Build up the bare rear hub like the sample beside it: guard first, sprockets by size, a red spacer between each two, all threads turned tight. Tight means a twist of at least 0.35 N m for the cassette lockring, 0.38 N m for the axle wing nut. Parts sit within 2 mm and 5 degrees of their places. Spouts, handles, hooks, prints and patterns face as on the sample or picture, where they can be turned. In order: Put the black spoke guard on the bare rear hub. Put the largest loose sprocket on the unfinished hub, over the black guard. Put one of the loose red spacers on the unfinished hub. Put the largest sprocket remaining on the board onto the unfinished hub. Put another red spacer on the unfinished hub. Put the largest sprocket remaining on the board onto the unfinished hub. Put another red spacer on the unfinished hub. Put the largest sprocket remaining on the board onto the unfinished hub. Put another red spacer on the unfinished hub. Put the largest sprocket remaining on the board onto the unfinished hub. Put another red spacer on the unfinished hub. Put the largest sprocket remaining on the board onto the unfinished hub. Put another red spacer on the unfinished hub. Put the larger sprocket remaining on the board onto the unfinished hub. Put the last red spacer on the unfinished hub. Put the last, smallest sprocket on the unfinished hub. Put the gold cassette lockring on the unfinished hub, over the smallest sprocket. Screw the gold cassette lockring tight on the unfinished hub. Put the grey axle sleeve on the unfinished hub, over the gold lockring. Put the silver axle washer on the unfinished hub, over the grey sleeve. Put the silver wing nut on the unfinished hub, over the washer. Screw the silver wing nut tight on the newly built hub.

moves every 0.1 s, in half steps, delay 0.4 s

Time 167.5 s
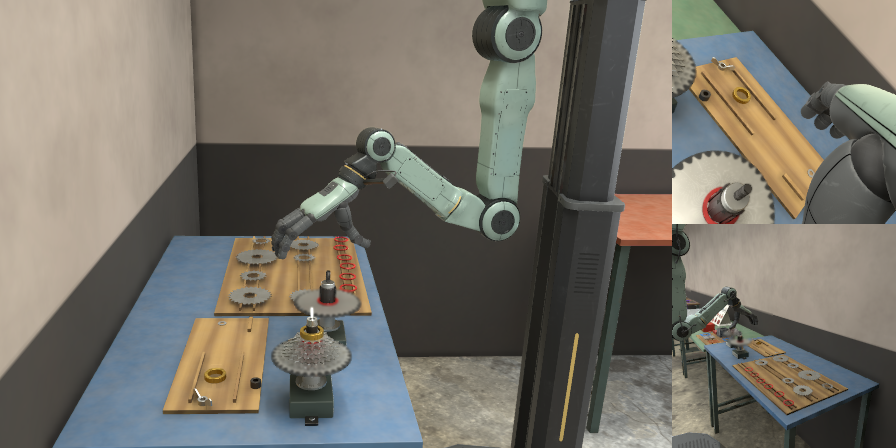C518 R497620569500600500408500461115t520460628i527652629m505652630r484652627e595606602

R460512597502506498500t500502501
R462514596502506498500t500504502i500496501m500497500
R462516596502506498500t500497499i500499500m499500500
R460518599502506498500t500499500
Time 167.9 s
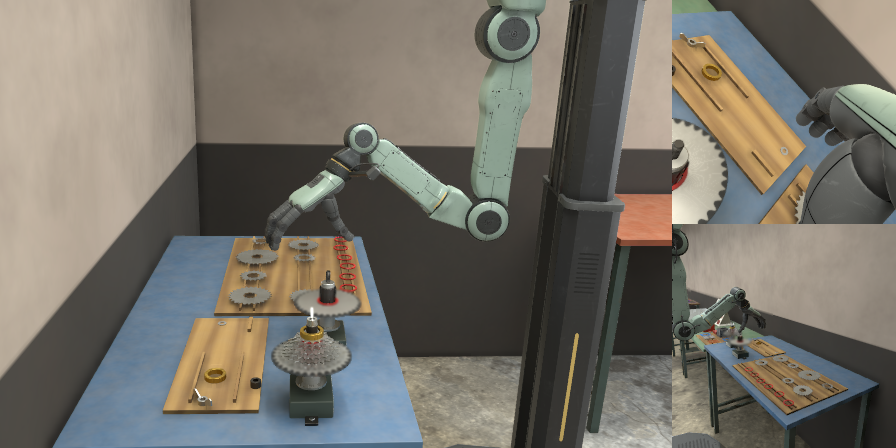C518 R490621588502600500407502464115t520467636i527645635m505645637r484645633e590606602

R460520597504508498500t500504502i500497502m500499501
R461522594504508500500t500514506i500491504m500495501
R461524594502506500500t500501500i500501500m501500500
R461526594502506498500t500495497i500505498
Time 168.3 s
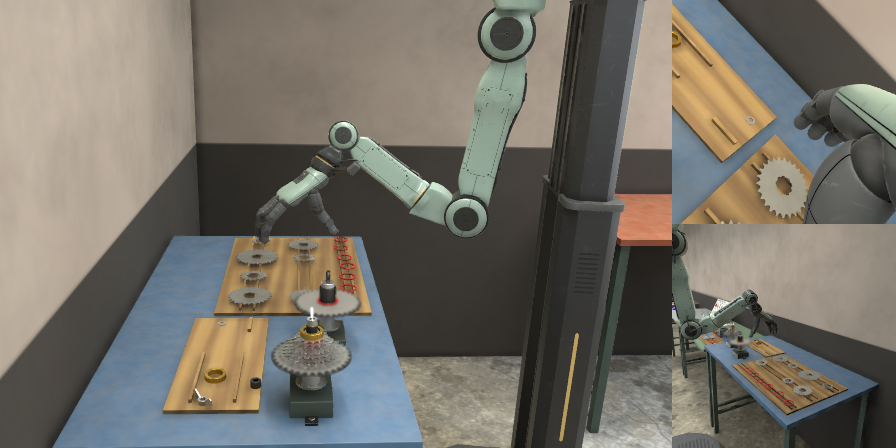C518 R481624610504600500405504468115t520468637i527642637m505643638r484645633e581606605

R461528594504508498500m500504499
R461530594504508498500
R461532592502506498500
R461534590502506500500
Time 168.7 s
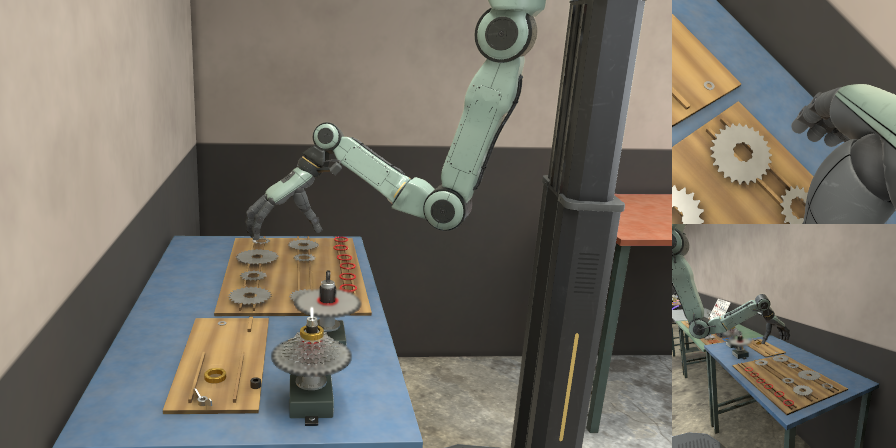C518 R471630635506600500404506473115t520472639i527641638m505642639r484645633e568603613

R463538590504506500500
R463540588504506500500
R464542584504506500500
R468546578502504500500
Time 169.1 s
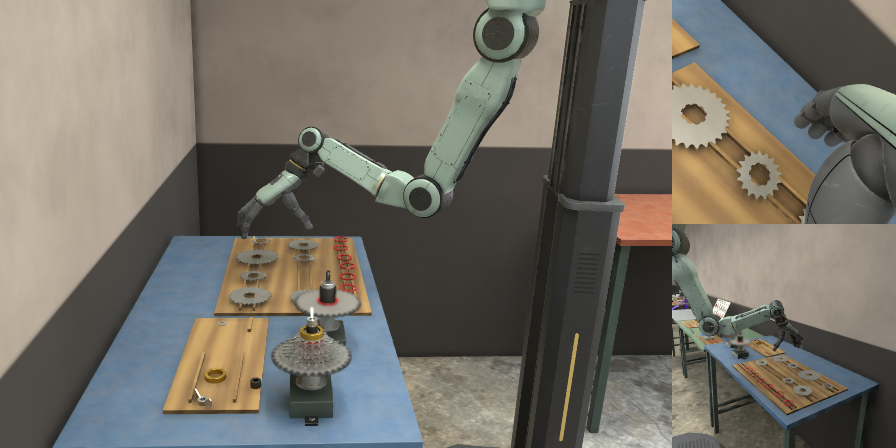C518 R464637653508600500403508477115t520469637i527643637m505644638r484645633e560599621

R471548567502504500500
R474548559
R480548544
R487546527502502502500
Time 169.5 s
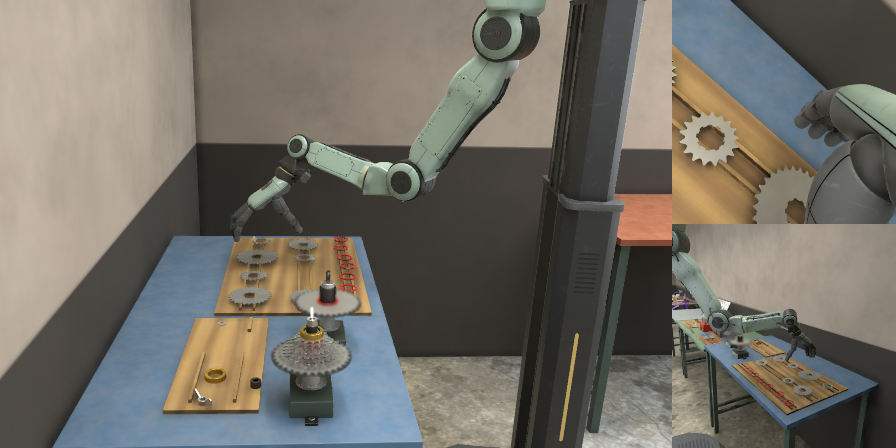C518 R455647675510599501402510482115t520469637i527643637m505644638r484645633e547590635

R493534511
R496514500
hold
R500500496502500500500
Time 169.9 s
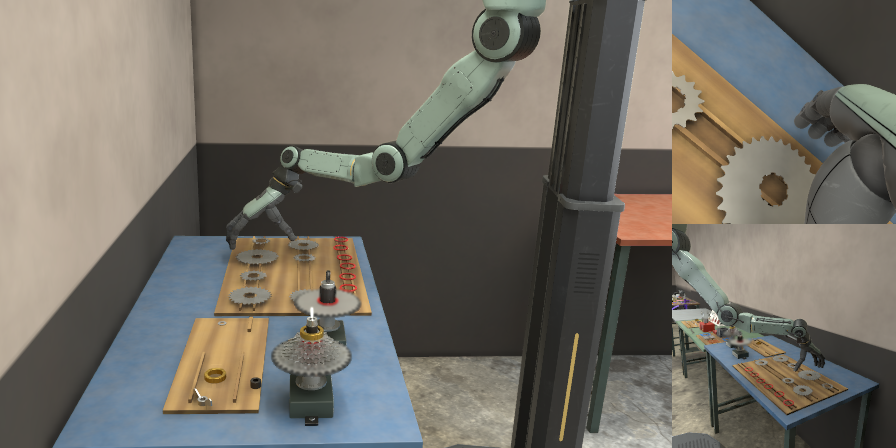C518 R451657685511599501402511483115t520469637i527643637m505644638r484645633e541583642

hold
R500500500
Rt505501504
Rt506513509
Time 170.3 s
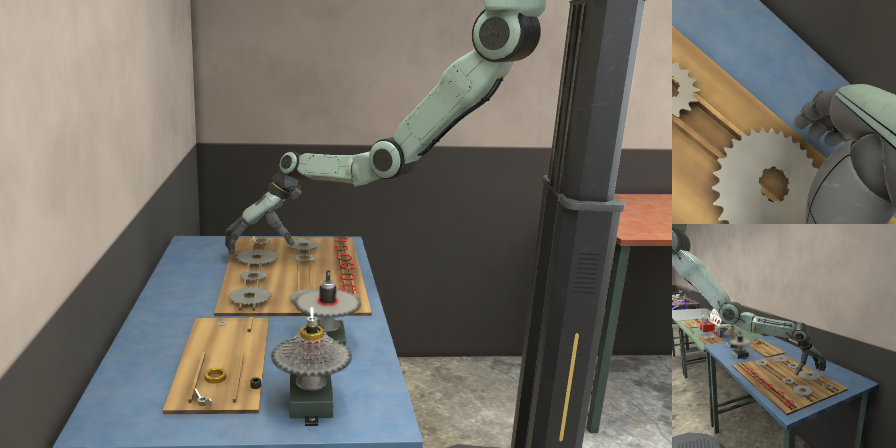C518 R451660686511599502402511484115t520469637i527643637m505644638r484645633e540581643

Rt504519510
Rt496521508
hold
hold
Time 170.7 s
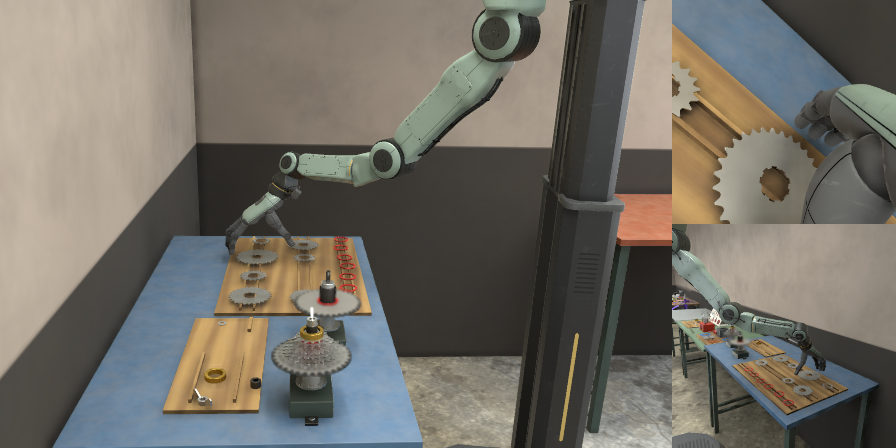C518 R451660686511599502402511484115t522470640i527643637m505644638r484645633e540581643

hold
hold
hold
hold
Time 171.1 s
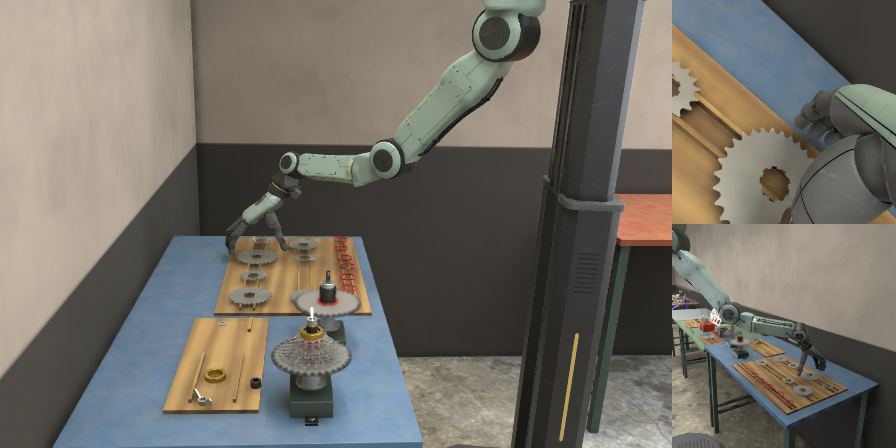C518 R451660686511599502402511484115t520491649i527643637m505644638r484645633e540581643

R500514500t500498499
R500524498500500502500
R500524498
R500518500t500496499
R502510502t500496499
R504506500t499496499
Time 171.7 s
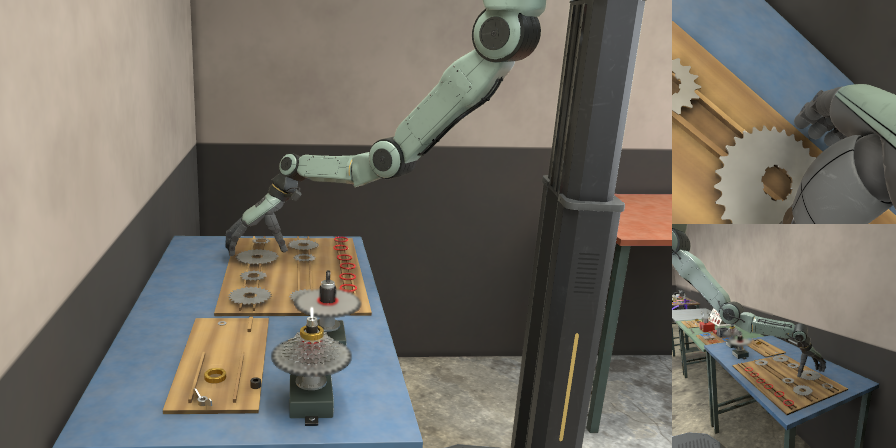C518 R451662686511599502402511484115t520492649i527643637m505644638r484645633e539581643

R504502500
hold
Rt500501500
hold
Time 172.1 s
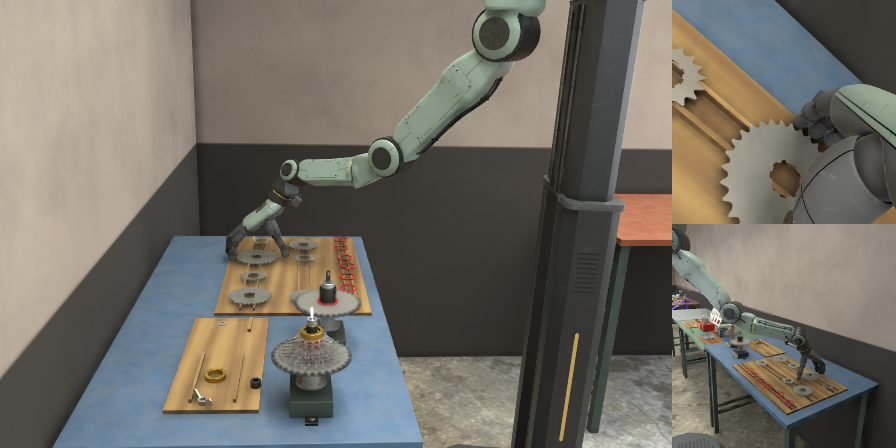C518 R451665686510600502402510484115t520488648i527643637m505645638r484645633e539580644

Rt501500500
Rt499499499
Rt496504501
Rt495511503
Rt497510503
Rt497513502
Rt498513502
